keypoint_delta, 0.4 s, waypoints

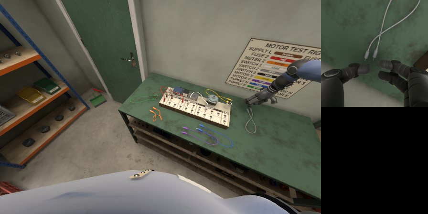R 739 676 553, -2 99 12, -99 -1 -10, 20, tips 0 -22 159, 15 21 160, -15 20 160. Base. Camera 748, -1 79 62, 100 1 0

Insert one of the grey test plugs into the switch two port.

R496558471500500492509500508t500500500i500500500m500500500 B500500500
